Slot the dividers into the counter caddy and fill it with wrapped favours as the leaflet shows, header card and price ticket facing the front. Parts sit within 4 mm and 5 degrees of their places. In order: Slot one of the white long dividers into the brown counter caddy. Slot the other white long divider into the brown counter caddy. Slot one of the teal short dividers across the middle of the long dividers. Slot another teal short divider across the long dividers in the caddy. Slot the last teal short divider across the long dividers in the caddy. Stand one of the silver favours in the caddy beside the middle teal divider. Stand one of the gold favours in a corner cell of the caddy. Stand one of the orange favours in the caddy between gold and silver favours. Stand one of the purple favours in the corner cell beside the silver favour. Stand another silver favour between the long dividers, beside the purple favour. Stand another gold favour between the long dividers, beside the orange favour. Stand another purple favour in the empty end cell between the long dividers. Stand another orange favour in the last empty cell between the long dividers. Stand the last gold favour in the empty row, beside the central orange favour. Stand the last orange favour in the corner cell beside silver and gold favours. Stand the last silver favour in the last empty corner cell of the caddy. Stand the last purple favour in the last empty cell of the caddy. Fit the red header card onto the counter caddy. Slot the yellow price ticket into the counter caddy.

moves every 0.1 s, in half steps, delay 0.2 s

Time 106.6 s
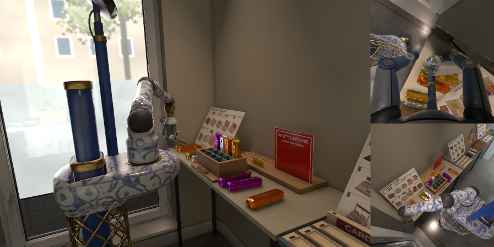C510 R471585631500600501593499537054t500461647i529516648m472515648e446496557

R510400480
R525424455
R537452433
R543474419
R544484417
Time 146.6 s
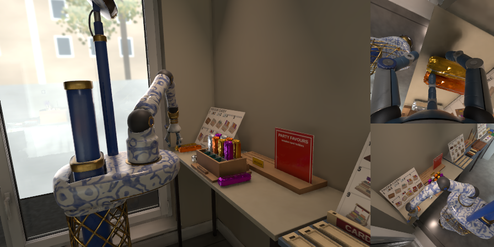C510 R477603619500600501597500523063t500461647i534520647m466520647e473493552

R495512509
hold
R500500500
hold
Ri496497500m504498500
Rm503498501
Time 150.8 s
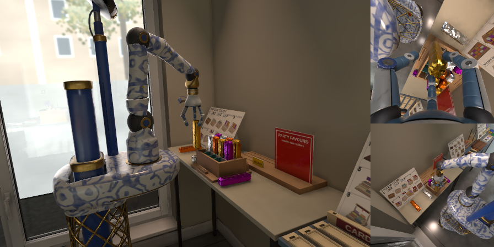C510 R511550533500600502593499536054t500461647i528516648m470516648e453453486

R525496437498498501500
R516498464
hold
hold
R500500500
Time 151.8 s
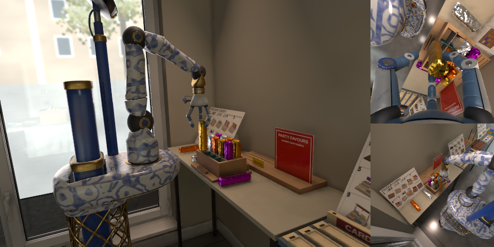C510 R516549520500600501593500537054t500461647i528516648m470516648e452453484

R529502510
R529502510
R524510508
R519518507
R511526504499500498500
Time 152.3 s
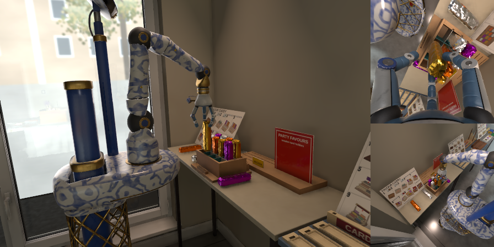C510 R523551522499600501593500537054t500461647i528516648m470516648e458453487

R503532501
R497546499501500497500
R495556498502500495500
R493558499504500494500
R493554499504500494500
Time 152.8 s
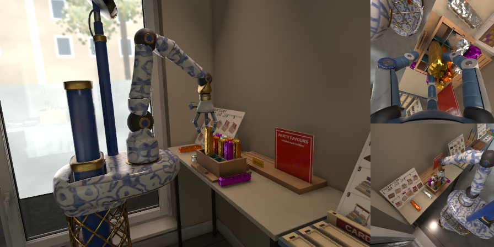C510 R524561523501600501593499537054t500461647i528516648m470516648e463454490

R497548499
R500538500
R500520500
hold
R499500498
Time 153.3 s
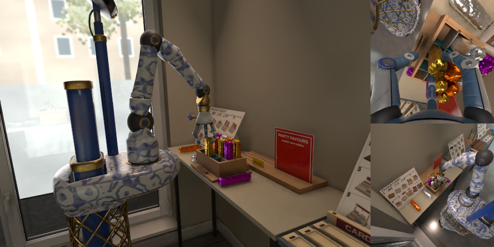C510 R523572523504600502593496537054t500461647i528516648m470516648e467455493

hold
R500500500i497500499m503500499
Ri499500500m501500500
R497498499t500499500i501500500m499500500
R495498498t500498500i501501500m499501500
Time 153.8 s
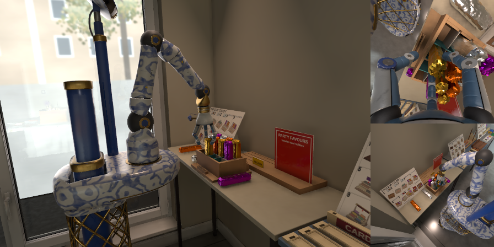C510 R523572523504600502593496537055t500461647i529516648m470516648e467455493

R495496498t500497500i502501500m498501500
R499476498t500497500i502502500m498502500
R499456503i502502500m498502500
R487454524t500499500i504503499m497503499
R475468554t500502500i504503498m498502499
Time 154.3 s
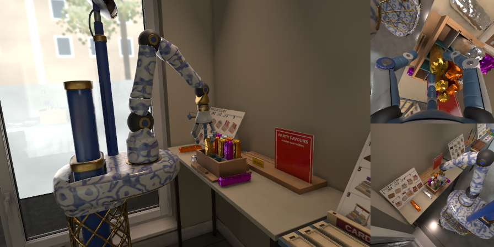C510 R522568522504600503593495537061t500458647i531518649m467518648e464454491

R466490581499502503500t500504500i502502498
R458510593
R458526596t500502500
R458536596m501500500
R456542597501502502500
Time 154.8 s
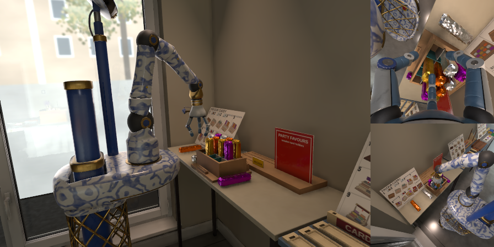C510 R513566542503600501593497536063t500461647i534520647m465519647e464455496

R456544597
R457542594501502502500i500499500
R457542594
R458542596
R456544597501500502500
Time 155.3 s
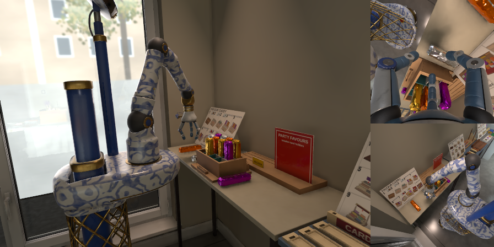C510 R502577567502600500594498535062t500461647i534520647m466519647e472461512

R456542597501502502500
R458542596
R458542596
R459544591
R469544573503502501500
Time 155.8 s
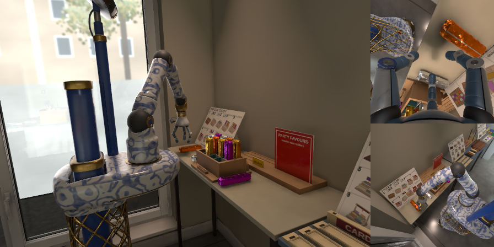C510 R490588592501600500594499534062t500461647i534519647m466519647e474473532

R480540550
R490524525
hold
hold
hold
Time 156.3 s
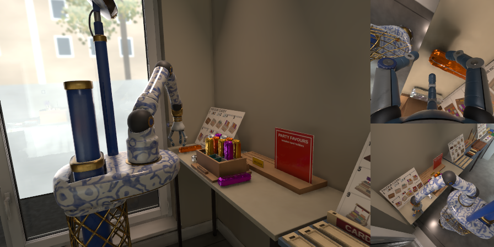C510 R485596604500600500595500533062t500461647i534519647m466519647e473481542

R502500499
hold
hold
R503516501
R504530500500498500500
R504536500
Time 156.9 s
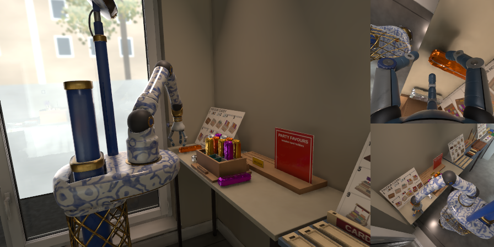C510 R485597604500600501595499533062t500461647i534519647m466519647e473481542

R502532499500500500500
R500530500
R500524500
R500514500
hold
